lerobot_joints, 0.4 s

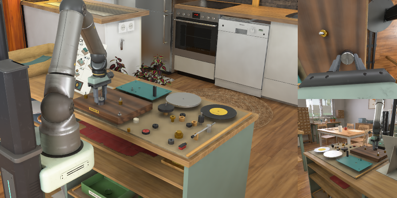R joints -32 30 -2 110 2 40 119, 456 241 76, 0 0 -100, -100 0 0, 41. Torso joints 507. Base. Camera -681 -1052 784, 70 60 -38, 66 -75 1
{"j1.pos": -32.0, "j2.pos": 29.5, "j3.pos": -2.4, "j4.pos": 110.2, "j5.pos": 1.7, "j6.pos": 40.4, "j7.pos": 118.6, "grip.pos": 37, "t1.pos": 506.8, "forward.pos": 0.0, "left.pos": 0.0, "turn_left.pos": 0.0}

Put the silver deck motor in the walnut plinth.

{"j1.pos": -32.0, "j2.pos": 31.0, "j3.pos": -2.4, "j4.pos": 110.5, "j5.pos": 1.9, "j6.pos": 38.7, "j7.pos": 118.5, "grip.pos": 29, "t1.pos": 506.9, "forward.pos": 0.0, "left.pos": 0.2, "turn_left.pos": 0.0}
